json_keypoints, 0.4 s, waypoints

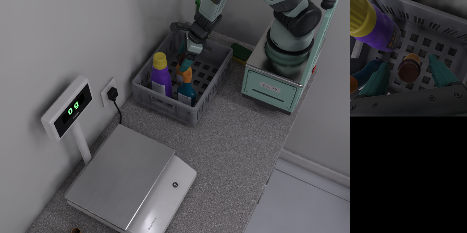R 335 140 151, 33 19 -93, 51 -86 0, 78. Camera -171 1100 1334, 28 -50 -82, -88 -48 -1
{"arm": {"points": [295.4, 117.5, 262.5, 309.7, 182.5, 151.2, 359.5, 98.1, 151.5]}}

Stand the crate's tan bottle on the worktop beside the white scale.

{"arm": {"points": [296.0, 119.0, 262.8, 324.6, 158.1, 151.2, 344.6, 123.6, 151.4]}}
